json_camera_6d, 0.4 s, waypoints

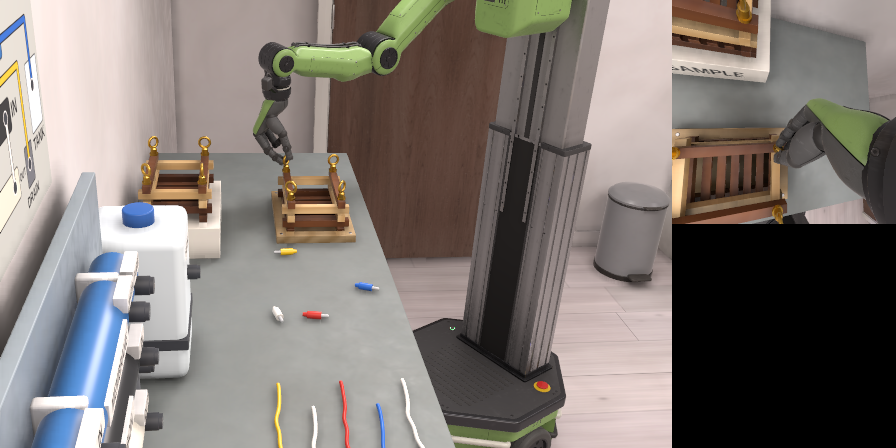R -120 -157 1837, 49 86 14, -76 34 56, 8, tips 15 36 126, 21 58 127, 4 59 127, -10 40 66. Base. Camera 784, 5 -90 -43
{"arm": {"position": [-0.120, -0.157, 1.837], "rotation": [-0.434, 0.385, -0.814, -0.755, 0.337, 0.562], "gripper": 0.008, "thumb": [0.015, 0.036, 0.126], "index": [0.021, 0.058, 0.127], "middle": [0.004, 0.059, 0.127], "ring": [-0.010, 0.040, 0.066]}, "base": [0.000, 0.000, 0.000]}

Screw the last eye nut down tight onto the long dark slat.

{"arm": {"position": [-0.119, -0.156, 1.837], "rotation": [-0.437, 0.386, -0.812, -0.752, 0.339, 0.565], "gripper": 0.000, "thumb": [0.017, 0.062, 0.115], "index": [0.020, 0.046, 0.123], "middle": [0.004, 0.048, 0.122], "ring": [-0.010, 0.041, 0.065]}, "base": [0.000, 0.000, 0.000]}
